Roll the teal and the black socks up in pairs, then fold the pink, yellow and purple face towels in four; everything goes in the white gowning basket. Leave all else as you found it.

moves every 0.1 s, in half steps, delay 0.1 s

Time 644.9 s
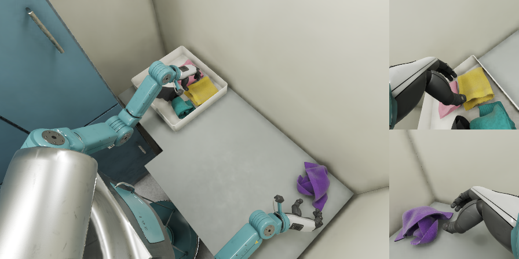C564 R590725273556556562577493437045t515517625i521576625m504577625e490706210 L482705403509599510434514426052t515487624i521420625m504420625e411692339

R501506487518510495500e492502494
R501506492515506496500e493502497
R500504496510504498500e495502498
R499502497504502500500
hold
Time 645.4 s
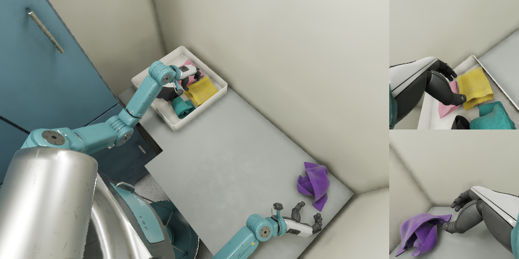C564 R591726270563543565572499431045t515517625i521576625m504577625e488706209 L482705403509599510434514426052t515487624i521420625m504420625e411692339

hold
hold
R504502502t500506499i500496500m500496500
R507502503i500495500m500495500e513496495
R510504507t500506500m500495500e522494494
R514506508t500504500i500495500m500495500e525494498
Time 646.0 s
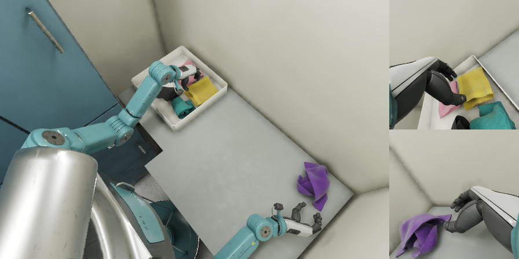C564 R592726270563543565572500430037t515521624i521573625m504573625e489706209 L482705403509599510434514426052t515487624i521420625m504420625e411692339

R518508510t500503500m500496500e525494502
R519508511t500503500m500499500e526494505
R519508513501500498500t501512497i500493498m500497499e525492507
R516510514t500501500i500499500m500499500e525492509
R515508515t501506498i500495499m500497499
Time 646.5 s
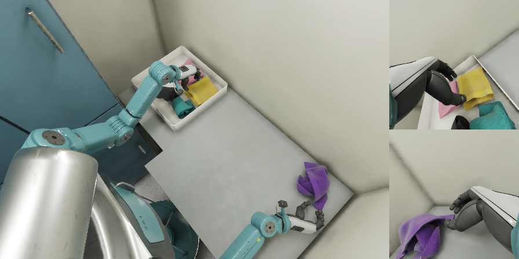C564 R596728273563542565572500430024t515528624i521566625m504568625e496704209 L482705403509599510434514426052t515487624i521420625m504420625e411692339

R515510515t500495501i500503501m500501501
R515510515
R515510515m500501501
R513508515
R511508514
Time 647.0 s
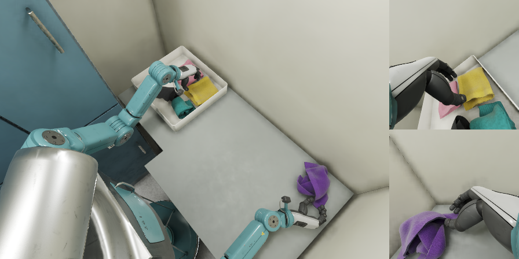C564 R600731277563542565572500430026t515527624i521567625m504568625e500702214 L482705403509599510434514426052t515487624i521420625m504420625e412692339

R508508512
R505504509
hold
hold
hold
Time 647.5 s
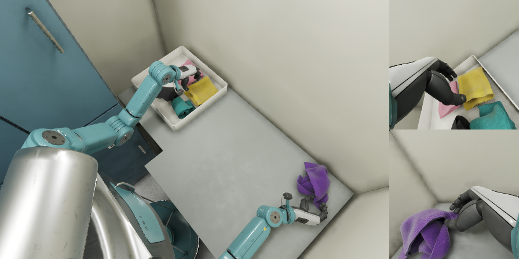C564 R602732279563542565572500430026t515526624i521567625m504568626e502701217 L482705403509599510434514426052t515487624i521420625m504420625e412692339

Rt500494500i500506500m500506500
R499500497t500489500i500511500m500511500
R495498496
R493496495
R493496495
R493496495
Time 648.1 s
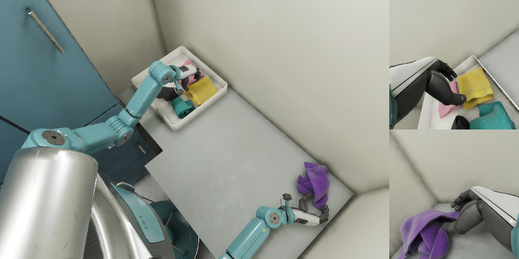C564 R601732279563542565572500430047t515516624i521578625m504579626e501701216 L482705403509599510434514426052t515487624i521420625m504420625e412692339

R493496495
R494496493499500502500
R495498496
R496500498
R498498499
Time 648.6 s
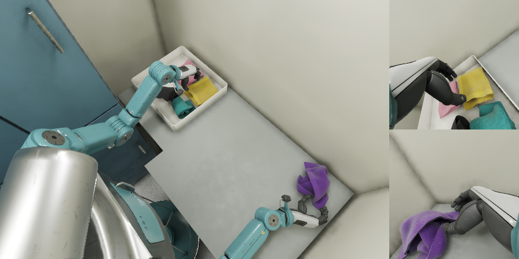C564 R600731277563543565572500430048t515515624i521578625m504579626e500702215 L482705403509599510434514426052t515487624i521420625m504420625e412692339

hold
hold
hold
R503502503
R505504504
R508504508
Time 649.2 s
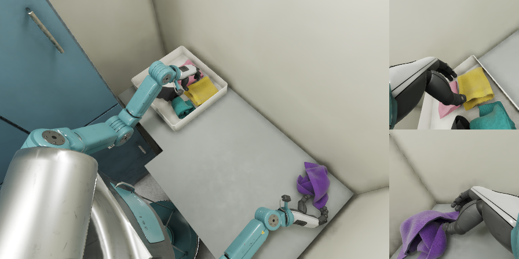C564 R600731277563543565572500430048t515515624i521578625m504579626e500702215 L482705403509599510434514426052t515487624i521420625m504420625e412692339

R509506510
R510508511
R510506511
R508506508
R507504505503500499500
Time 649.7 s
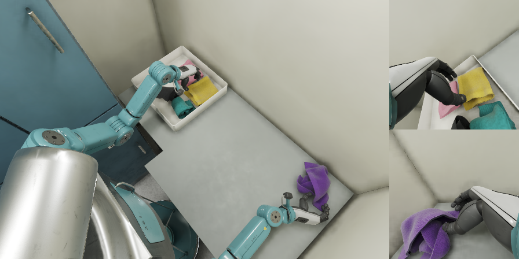C564 R603732280563543565572500430048t515515624i521578625m504579626e502701218 L482705403509599510434514426052t515487624i521420625m504420625e412692339

hold
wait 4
Rt500503500i500497500m500497500
Rt500505500i500495500m500494500
hold
Rt500504500i500495500m500494500
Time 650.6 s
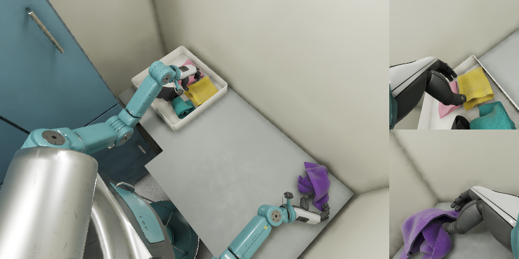C564 R603733280563542565572500430043t515517624i521576625m504576626e503700219 L482705403509599510434514426052t515487624i521420625m504420625e412692339

Rt500503500i500495500m500494500
Rt500503500i500495500m500494500
Rt500503500i500495500m500494500
Rt500504500i500495500m500494500
Ri500495500m500494500
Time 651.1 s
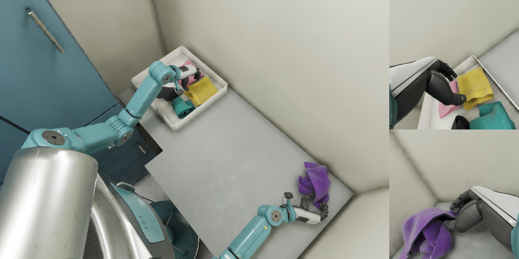C564 R603733280563542565572500430030t516522624i521568625m504567626e503700219 L482705403509599510434514426052t515487624i521420625m504420625e412692339

Rt500504500i500495500m500494500
Rt499504500i500495500m500494499
Rt499504500i500495500m500494499
Rt500504500i500495500m500495500
Rt500504500i500495500m500496500
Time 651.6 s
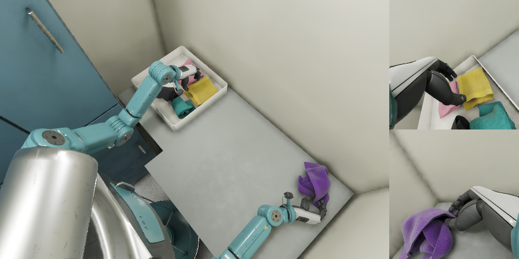C564 R603733280563542565572500430016t515528624i521560625m504557625e503700219 L482705403509599510434514426052t515487624i521420625m504420625e412692339

Rt500505500i500495500m500495500
Rt500505500i500494500m500495500
Rt500505500i500494500m500495500
Rt500505500i500494499m500495500
Rt500505500i500494498
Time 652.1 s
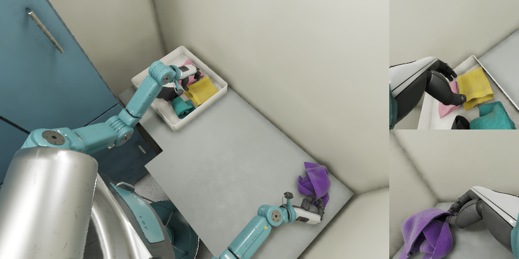C564 R603733280563542565572500430002t515534624i521553626m504550625e503700219 L482705403509599510434514426052t515487624i521420625m504420625e412692339

Rt500506500
Rt500503499i500499499
Rt501514495i499492497m501495497
Rt503524491i498484494m501491495
Rt504531486i497480490m501489493
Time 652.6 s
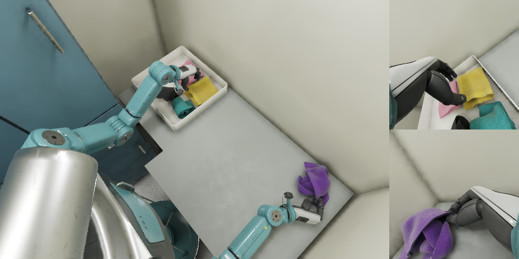C564 R603733280563542565572500430000t515536625i521550625m504548626e503700219 L482705403509599510434514426052t515487624i521420625m504420625e412692339

Rt504531486
Ri499480490
hold
Ri497481491
hold
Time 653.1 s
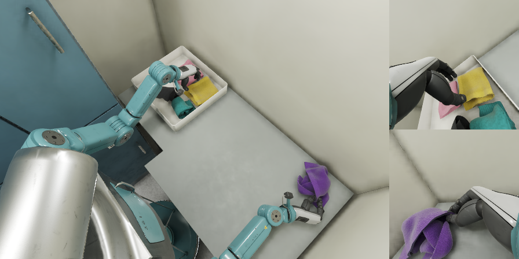C564 R603733280563542565572500430000t516537625i521549625m507548626e503700219 L482705403509599510434514426052t515487624i521420625m504420625e412692339

hold
hold
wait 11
R498492499
R496482498
R495468498497500501500
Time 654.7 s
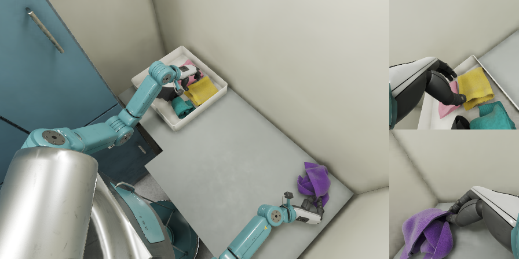C564 R603732280563542565572500430000t516537625i522549625m507548626e503700219 L482705403509599510434514426052t515487624i521420625m504420625e412692339

R493454497e499502482
R490444498497498501500e508500473
R487442501496494500500e508500471
R486440502493490501500e509500474
R482438505490488502500e511498474
